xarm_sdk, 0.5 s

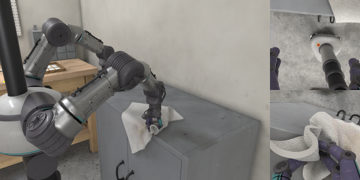R 409 -90 915, 4 0 -100, -36 93 -1, 0, tips 0 -7 95, 8 7 95, -8 1 97. L 342 171 1014, 0 0 -100, 0 -100 0, 83, tips 0 50 96, 8 -49 97, -8 -49 97. Camera -62 -667 1351, 52 78 -34, 83 -56 -1
right.set_servo_cartesian([408.8, -90.2, 915.3, -179.2, 2.2, -159.1])
right.set_gripper_position(0)
right.move_thumb(0.0, -6.6, 94.6)
right.move_index(7.6, 7.0, 95.3)
right.move_middle(-7.6, 1.0, 97.3)
left.set_servo_cartesian([342.4, 170.7, 1014.0, -180.0, 0.0, 0.0])
left.set_gripper_position(850)
left.move_thumb(0.0, 50.0, 96.0)
left.move_index(7.6, -49.4, 96.7)
left.move_middle(-7.6, -49.3, 96.7)

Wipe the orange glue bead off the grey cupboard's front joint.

right.set_servo_cartesian([409.5, -80.0, 913.0, -179.3, 2.0, -159.1])
right.move_thumb(0.0, 23.7, 66.3)
right.move_index(7.6, -18.1, 78.3)
right.move_middle(-7.6, -28.4, 72.0)
left.set_servo_cartesian([342.8, 170.9, 1013.8, -180.0, 0.0, 0.0])
